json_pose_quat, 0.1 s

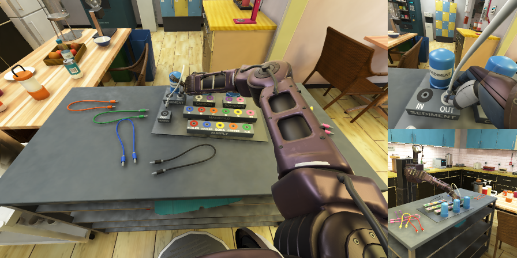R 714 -173 57, 38 41 -83, 76 -65 3, 2, tips 14 30 104, 13 50 106, 6 38 53, -9 36 47, -18 35 42. Base. Head -20 50. Camera 126 -28 511, 60 -22 -77, -34 -94 0
{"arm": {"position": [0.714, -0.173, 0.057], "rotation": [0.110, -0.866, -0.407, -0.271], "gripper": 0.002, "thumb": [0.014, 0.030, 0.104], "index": [0.013, 0.050, 0.106], "middle": [0.006, 0.038, 0.053], "ring": [-0.009, 0.036, 0.047], "little": [-0.018, 0.035, 0.042]}, "base": [0.000, 0.000, 0.000], "head": [-0.345, 0.870]}

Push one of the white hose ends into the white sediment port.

{"arm": {"position": [0.713, -0.173, 0.060], "rotation": [0.111, -0.865, -0.406, -0.273], "gripper": 0.000, "thumb": [0.014, 0.036, 0.102], "index": [0.014, 0.043, 0.104], "ring": [-0.009, 0.035, 0.047], "little": [-0.018, 0.035, 0.043]}}
